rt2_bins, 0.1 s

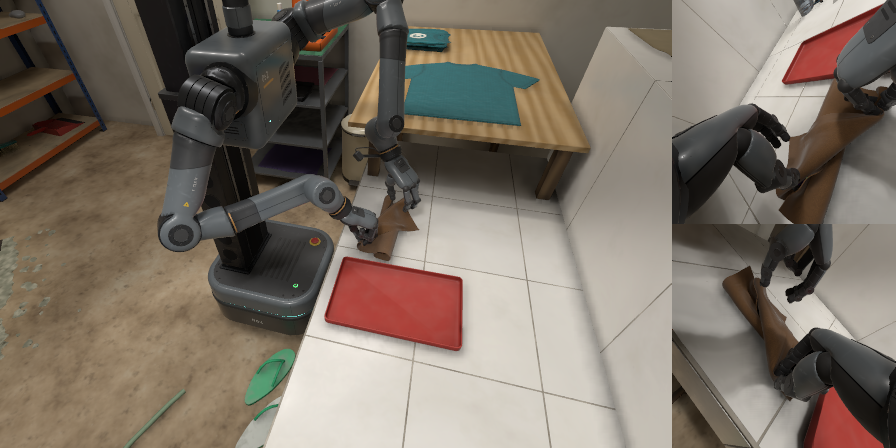R 402 -143 19, 4 -1 -100, 94 33 4, 0, tips 17 39 123, 24 53 125, 6 50 125, -14 43 56. L 486 -17 74, 5 7 -100, -82 57 0, 43, tips 17 -17 123, 26 -76 125, 6 -76 125, -13 -40 67. Base. Camera 539 -857 770, -21 69 -69, 96 27 -2

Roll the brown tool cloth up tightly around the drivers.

0 128 128 128 128 128 128 255 128 128 128 128 128 128 128 128 128 128 128 128 136 122 125 128 129 116 140 128 128 128 128 128 128 128 128 128 128 128 128 128 128 128
